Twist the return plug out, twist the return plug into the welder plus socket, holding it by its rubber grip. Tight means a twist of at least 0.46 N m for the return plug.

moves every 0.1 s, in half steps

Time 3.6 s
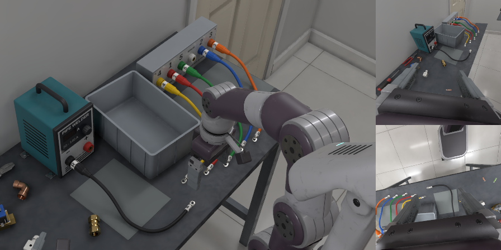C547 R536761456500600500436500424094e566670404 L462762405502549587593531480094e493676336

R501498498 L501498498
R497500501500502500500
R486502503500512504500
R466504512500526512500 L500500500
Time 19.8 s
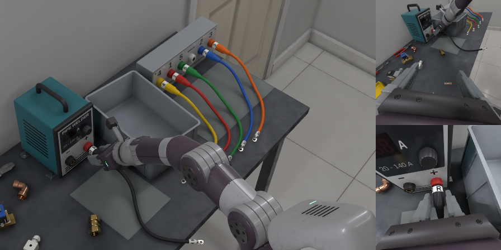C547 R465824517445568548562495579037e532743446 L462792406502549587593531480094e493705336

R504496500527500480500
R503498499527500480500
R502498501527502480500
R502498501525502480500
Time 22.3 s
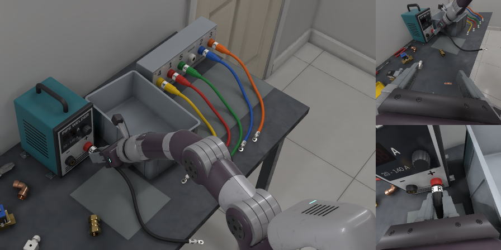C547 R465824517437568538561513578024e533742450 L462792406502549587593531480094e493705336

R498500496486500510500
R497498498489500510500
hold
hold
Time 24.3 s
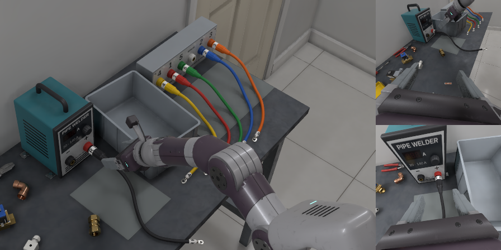C547 R479807504444568547562496578070e544725432 L462792406502549587593531480094e493705336

hold
hold
hold
hold
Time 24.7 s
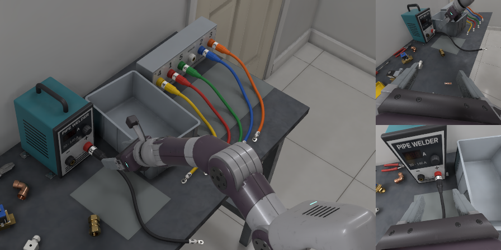C547 R479806504444568547562496578070e544725432 L462792405502549587593531480094e493705336

hold
hold
hold
hold
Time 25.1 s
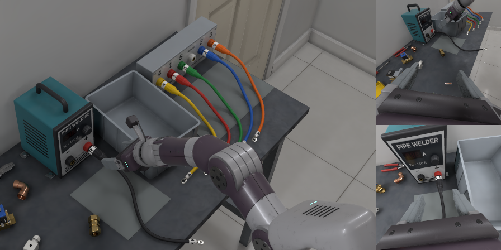C547 R479806504444568547562496578070e544725432 L462792405502549587593531480094e493705336

hold
hold
hold
hold
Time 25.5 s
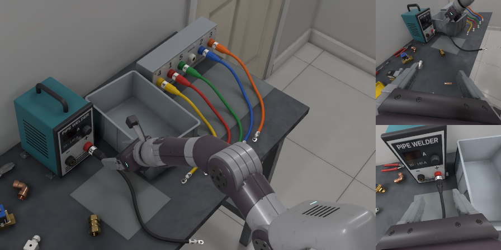C547 R479806504444568547562496578070e544725432 L462792405502549587593531480094e493705336

done
